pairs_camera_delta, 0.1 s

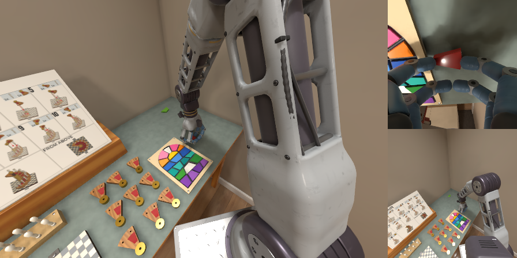R 7 54 655, 13 79 60, 67 -52 53, 32, tips 19 -30 132, 18 19 132, -18 8 127, -18 -8 128. Base. Head -12 44. Camera 1322, 0 -72 -70

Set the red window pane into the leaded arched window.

position x=+0 y=-1 z=-2 rotation rx=-0.1 ry=+0.0 rz=+0.0 grip=-15 thumb thumb_x=+0 thumb_y=+7 thumb_z=-3 index index_x=+0 index_y=-11 index_z=-4 middle middle_x=+0 middle_y=+0 middle_z=+0 ring ring_x=+0 ring_y=+0 ring_z=+0 | base forward=+0 left=+0 turn_left=+0.0 | head pan=+0.1 tilt=+0.0
